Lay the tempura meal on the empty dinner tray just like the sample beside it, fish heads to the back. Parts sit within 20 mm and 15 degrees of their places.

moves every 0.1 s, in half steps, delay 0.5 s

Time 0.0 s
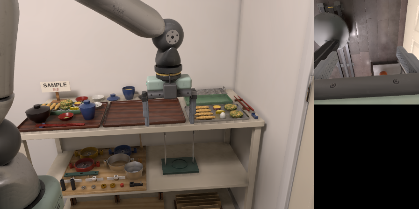C522 R505583409500600500600500507110e427484385

hold
B501500497
B503500489
B506500478
B508500466
B511500456
B513501448
B515502440
B517502433
B518503428
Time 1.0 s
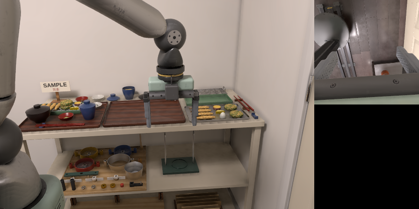C522 R507583405500600500600500500110e428484386

B517505426
B517506424
B517506423
B516507425
B513507428
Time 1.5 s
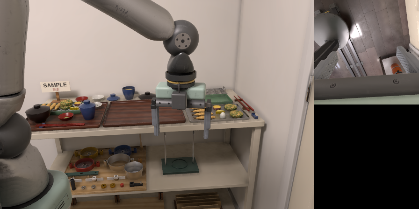C522 R512583388500600500597500477110e431484388

B512507433
B510507439
B508506446
B504503455
B501501466
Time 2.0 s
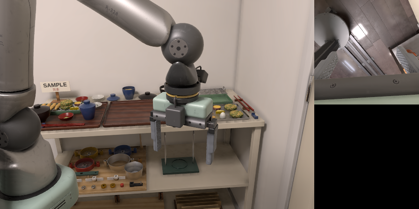C522 R510583368500600500588500452110e432484389

B500500476
B500500487
hold
hold
B500500500
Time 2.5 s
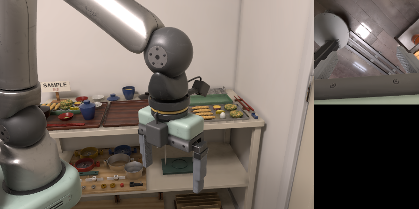C522 R503583350500600500575500434110e431484388

R500506500e500506500
R500520500e500520500
R500534500e500534500
R500544500e502542500
R500554500e504544498
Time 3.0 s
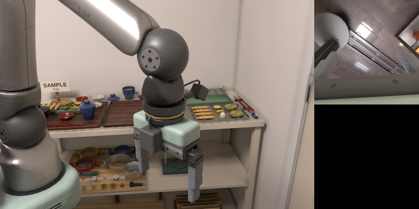C522 R502583347500600500573500432110e431484387

R500548500e502542498
R500540500e500540500
R500540500e500540500
R500540500e500540500
R500536500e498540500
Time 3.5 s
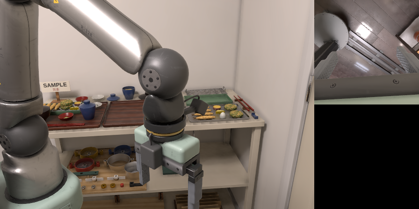C522 R502594347500600500573500432110e432493387

R500538500e498540500
R500540500e500540500
R500538500e500540500
R500530500e496538502
R500518500e496528504
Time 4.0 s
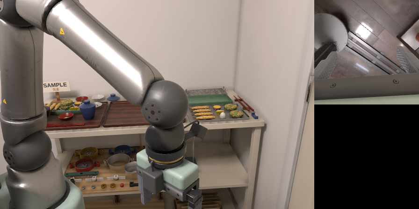C522 R502604347500600500573500432110e432502387

hold
R500500500
hold
hold
R500478502
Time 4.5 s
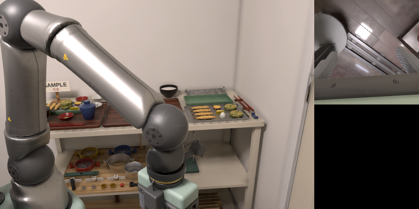C522 R502614347500600500573500432110e431513387

R501458512500498500460
R506462547502494498460
R512480583506492498460
R514492601506490498460
R514500603506488498460
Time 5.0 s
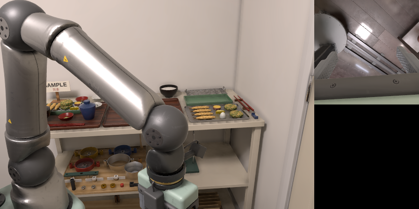C522 R502613347500600500573500432110e431515387

R516502608508488497483
R514504607508488497500
R514504605506488498500
R514504605506488498500
R516504606508488497500
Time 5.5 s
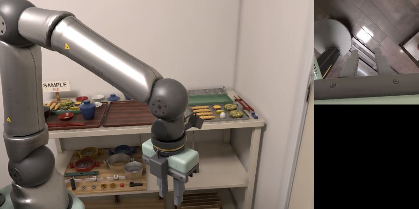C522 R505606369501600504579501438019e425513394

R514502605508488497500
R514502605508488499500
R514502605508488499500
R514504605506488496500
R514504605506490496500
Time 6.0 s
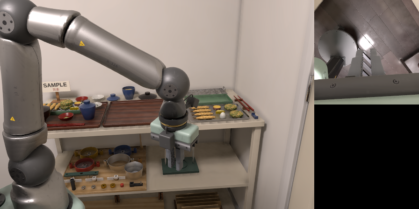C522 R509607399503599511585503448013e424513398

R514502607508488499500
R516502606508488499500
R516502606506488496500
R514504605506488496500e541512511
R514504605508488497500
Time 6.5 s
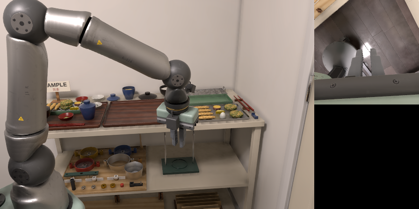C522 R512608425504599517590504458013e428513400

R514502603508490497500
R512502605508488499500
R514502605508488499500
R516504606506488496500
R514504607506488496500
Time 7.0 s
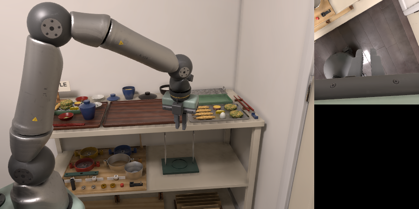C522 R516609458503597524595504470013e441517405

R514502607508488497500
R514502605508488497500
R512502605506490496500
R512504605506490496500
R514502605508488497500
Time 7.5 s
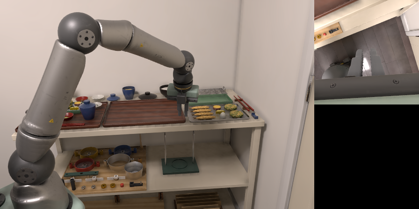C522 R520609485502595530598504480013e451522412

R516502606508488499500
R514502605508488499500
R512504605508488497500
R512502599506490496500
R511502591506490496500
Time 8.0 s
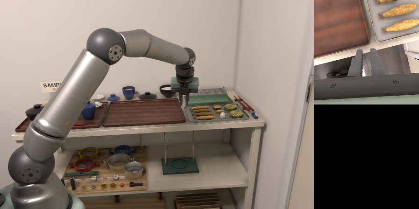C522 R523610514501593536600503491013e463533426

R510502577506492496500
R507500561504494498500
R505498535
hold
hold
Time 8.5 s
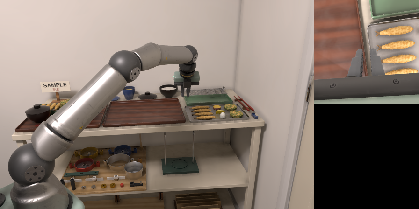C522 R527611543498591541600501502013e472551445

R500500500502500500500
hold
hold
R501506510506500500500
R502516522514500501500
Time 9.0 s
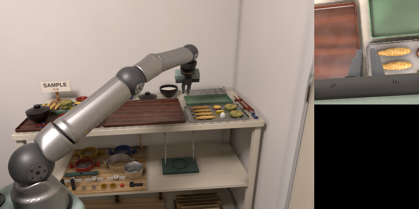C522 R528611553497590543600500506013e473566458

R505524535522500502500
R507528545528500500500
R506534551532500500500
R504534550532500502500
R504536550528498502500
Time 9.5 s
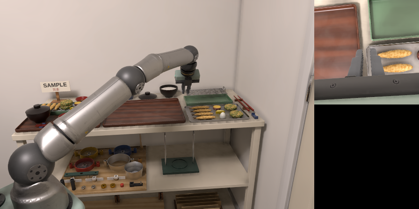C522 R528612555497588547600500506013e473566457

R504542550522500500500
R502542546512500501500
R497538538504500500500
R496528526502500500500
R499516514502500500495
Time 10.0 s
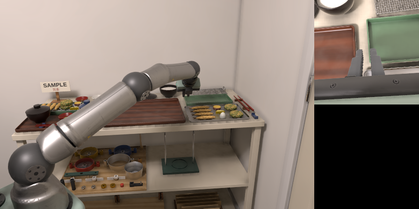C522 R529621569495571570600500507013e479573455

R501508508
R500504504
hold
R500500500
R500500500500500500494
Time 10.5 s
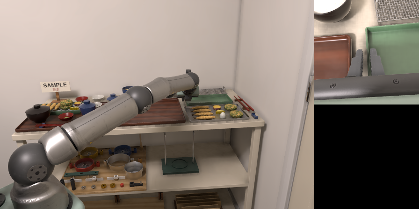C522 R529630578495567574600500507006e478586462

hold
hold
R500494500
R500486500
R500474500
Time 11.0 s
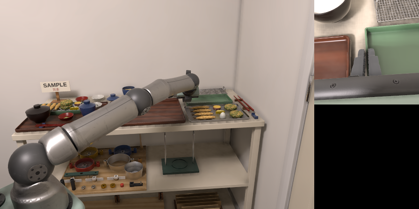C522 R530631578495567574600500507004e478587463

R500468500
R502476502
R502486500500500494500
hold
hold
hold
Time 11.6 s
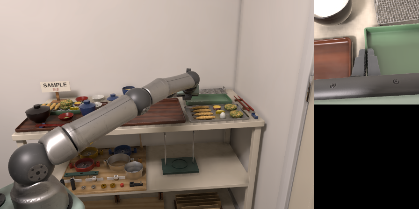C522 R529627578494567574600502507004e477587463

R502498502502500496500
R500486500
R496464498500500496500
R480454494
R454466492
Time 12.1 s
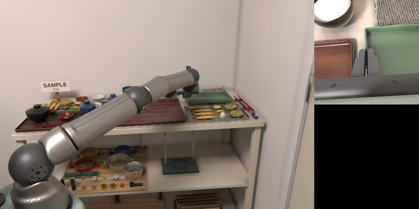C522 R529625578494567574600501507004e477586463

R436476491
R419486488
R405494487
R399496486
R397498486
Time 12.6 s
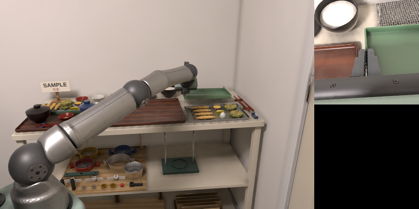C522 R526619577495567574600500507004e477579461

R397500486
R397498486
R399498488
R399498488
R399498488
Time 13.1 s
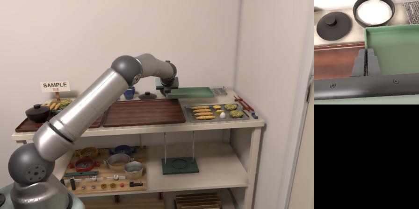C522 R501617574495567574600500506004e472556450

R399498486
R399498486
R399498488
R401498488
R403502489
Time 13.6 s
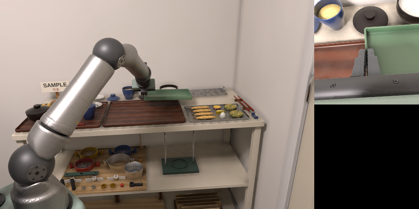C522 R472617571495567574600500506004e461541446

R419516490
R438534491
R464546493
R484548497
R496536500
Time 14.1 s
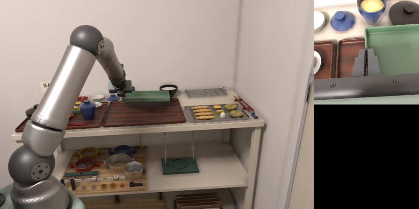C522 R444617567495567574600500507004e445532446

R498518500
R498508498
R500506500500500502510
R500504500500500502506
R500502500
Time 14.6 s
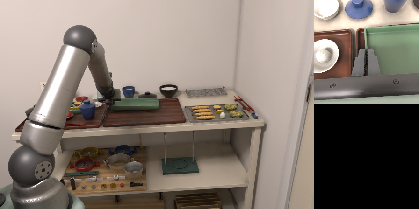C522 R432629566495567574600499507004e439532451

R500494500496500500500
R500486500494500500500
R492488499492500499500
R486494499492500499500
R480500500492500499500
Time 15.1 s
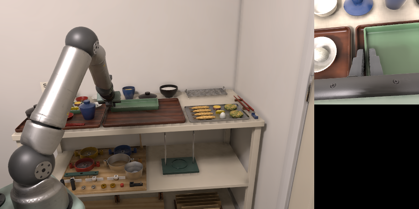C522 R432630566495567574600500507009e439533452

R478500498494500500500
R482500499496500500500
hold
hold
hold
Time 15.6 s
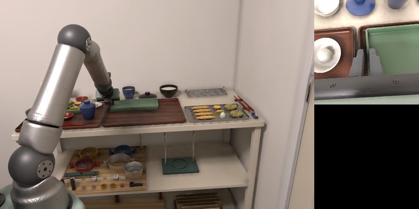C522 R431628565496571570600500507010e434531452

R500478502
R506458504
R533450513504506500500
R564456523506510500540
R584470532508512499540
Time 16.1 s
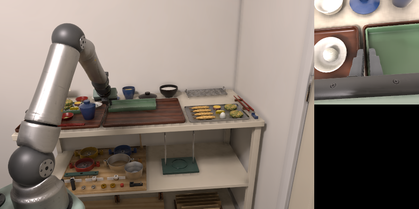C522 R428628565496573568600499507009e429530453

R593486537510514499540
R595492539510514499540
R595492537510514499540
R595492537510514499520
R598492536510514499500
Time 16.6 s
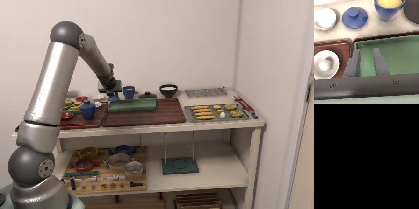C522 R438617569499571571600499502039e429529450

R596492535510514499500
R595492537510514499500
R595492537510514499500
R596490535510516499500
R594490535510514497500
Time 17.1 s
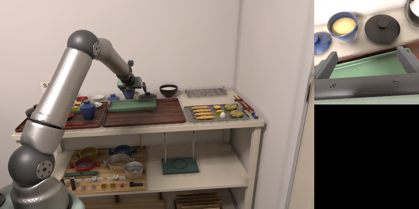C522 R467615581511563577599499487110e441538457

R588492533508512497500
R570494525506512498500
R545494517506508500500
R521496510
hold
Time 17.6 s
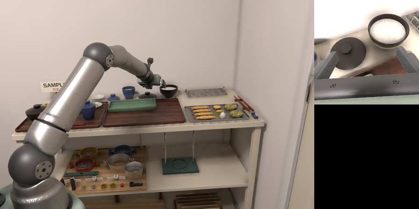C522 R493612591522556580596499474110e449550465

R498500500500500498500
hold
R500502502
R503510514
R508520527
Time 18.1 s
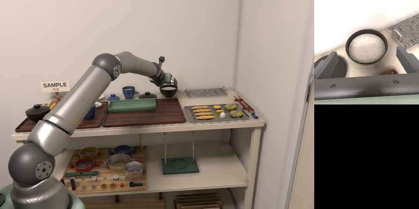C522 R504611595527553580595500468110e452557468

R511532539
R515536545
R515538543
R511532537
R508522525
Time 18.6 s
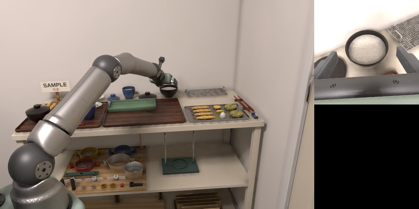C522 R505614598527553580595500468110e452561471

R507514515
R503504508
R502504506
R500502502
hold
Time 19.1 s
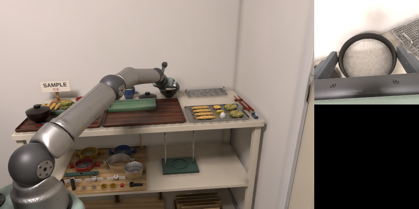C522 R509623608527553580595500468110e453582481

hold
R500500500500500500460
R500500500500500500460
R500500500500500500490
R500500500500500500490
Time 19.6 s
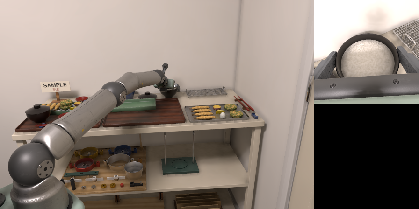C522 R509623610527553580595500468110e453586482

R500498500500500500490
R500494500
R500486500
R500474500
R500468500
R500478500
R500492500
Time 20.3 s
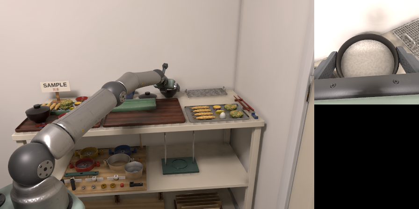C522 R509623610527553580595500468108e453586482

hold
hold
R495480492
R485466481
R473470464
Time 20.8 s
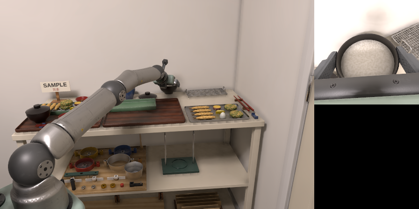C522 R509618610527553580595500468108e452585482

R461490453
R452496444
R443498433
R438502425
R434500423
R434502423
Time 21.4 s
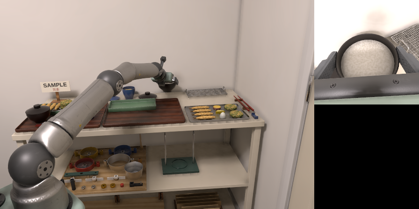C522 R505613604527553580595500468108e450565475

R436502421
R436502421
R434502423
R434502425
R434502425
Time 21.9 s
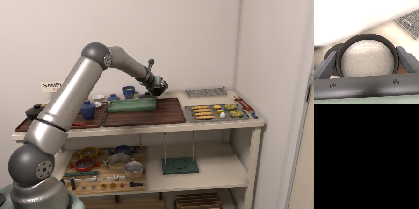C522 R490613587528552581595500468108e445545462

R434502423e468462447
R434502423
R436502425
R439508429
R447518438
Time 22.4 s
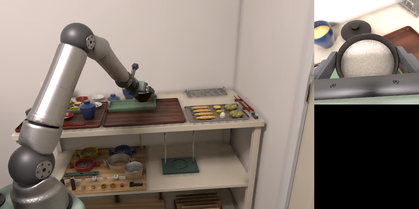C522 R470613563527553581595499468108e434526444

R465534461
R483544481
R494536494
R498518500
R500508500
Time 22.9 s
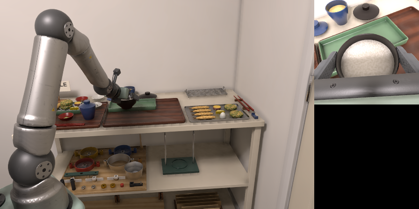C522 R453614542527553580595499468108e425518431

R500506500500500500510
hold
hold
hold
hold
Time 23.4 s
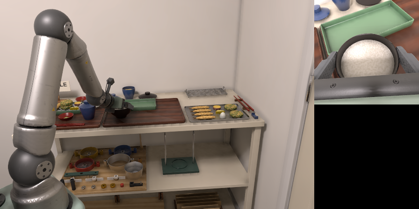C522 R449622538527553580595500468108e427520435

hold
R500478500
R504458502500502500500
R521450516502504504500
R543456535502506506500
R564474549503510508500
R574492558505512508500
